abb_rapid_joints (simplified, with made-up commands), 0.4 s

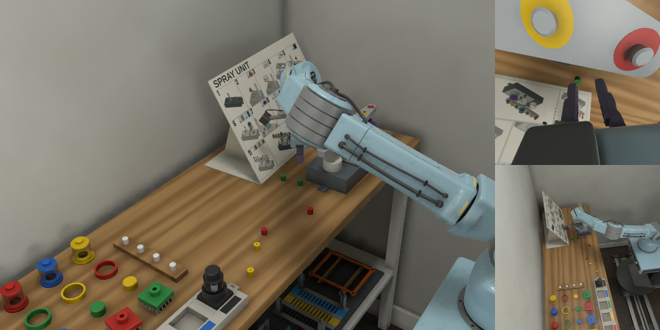R joints -17 64 -69 84 36 88 65, 623 -175 94, 1 -1 -100, -52 86 -1, 25. Torso joints 481. Base. Camera -19 835 807, 53 -66 -53, -79 -61 -4
MoveAbsJ [-17.4,64.2,-69.2,84.3,35.6,87.6,65.3], v10, fine, tool0;
g_MoveTo 24.7;
Set_torso [481.2];
Set_base [0.0,0.0,0.0];

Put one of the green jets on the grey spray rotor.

MoveAbsJ [-17.3,67.9,-67.2,85.9,41.4,82.7,65.4], v150, fine, tool0;
Set_base [0.0,-0.1,0.0];
